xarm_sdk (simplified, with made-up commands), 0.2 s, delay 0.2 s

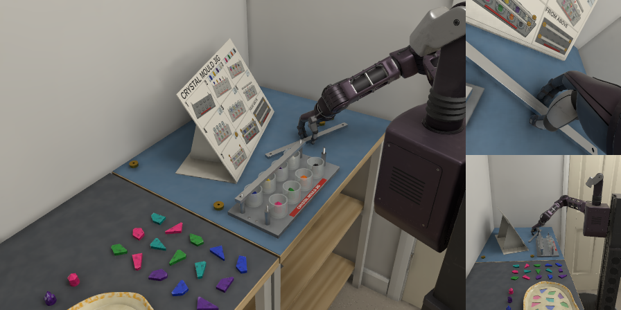R 540 -169 13, 0 0 -100, 100 -10 0, 30, tips 13 18 105, 20 60 105, 5 60 105, -8 34 56, -18 33 50. Base. Camera -277 675 759, 68 -46 -57, -59 -80 -6
arm.set_servo_cartesian([539.7, -169.0, 12.6, 179.9, -0.1, 84.5])
arm.set_gripper_position(312)
arm.move_thumb(12.8, 18.2, 104.6)
arm.move_index(19.7, 60.4, 105.4)
arm.move_middle(5.5, 60.3, 105.4)
arm.move_ring(-8.2, 33.9, 55.6)
arm.move_little(-18.2, 32.8, 50.5)
base.move(0.0, 0.0, 0.0)

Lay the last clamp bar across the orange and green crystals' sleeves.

arm.set_servo_cartesian([539.5, -169.7, 12.0, 179.9, -0.1, 84.5])
arm.set_gripper_position(141)
arm.move_thumb(12.9, 27.1, 104.7)
arm.move_index(19.7, 51.5, 105.4)
arm.move_middle(5.5, 51.4, 105.4)
arm.move_ring(-8.3, 33.2, 55.1)
arm.move_little(-17.9, 33.0, 50.8)
